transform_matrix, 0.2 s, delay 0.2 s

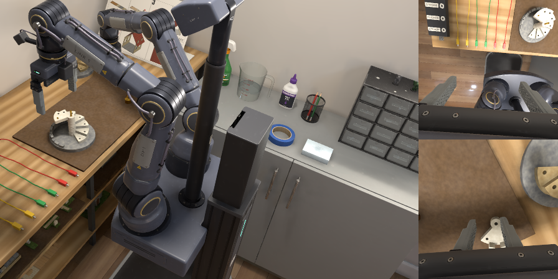R 551 -367 924, -1 0 -100, 89 -45 -1, 42. L 303 218 1246, 0 0 -100, 0 -100 0, 110. Base. Camera -359 936 1983, 24 -71 -66, -89 -43 14
right matrix: 0.448 0.894 -0.007 0.551 0.894 -0.448 0.002 -0.367 -0.002 -0.007 -1.000 0.924; gripper: 0.042
left matrix: 1.000 -0.001 -0.001 0.303 -0.001 -1.000 0.001 0.218 -0.001 -0.001 -1.000 1.246; gripper: 0.110
base: 0.000 0.000 0.000

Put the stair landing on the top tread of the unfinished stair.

right matrix: 0.424 0.906 0.001 0.557 0.906 -0.424 0.001 -0.389 0.001 0.000 -1.000 0.917
left matrix: 1.000 -0.001 0.000 0.303 -0.001 -1.000 0.000 0.217 0.000 0.000 -1.000 1.246
